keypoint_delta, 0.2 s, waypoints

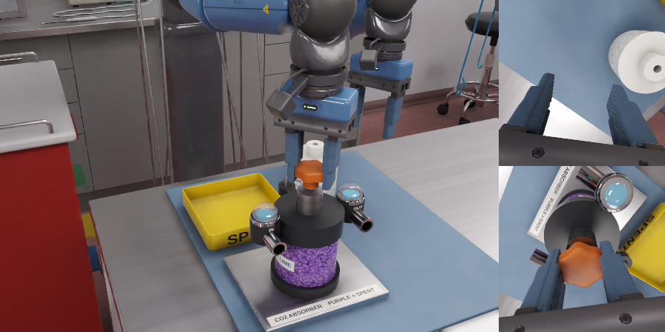R 84 356 616, 0 100 0, -91 0 41, 39. L 216 391 848, -6 99 -10, -78 2 63, 58. Base. Camera 555, 0 49 87, 100 0 0

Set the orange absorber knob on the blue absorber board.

R500499501494500527506500471 L500500500 B500500500
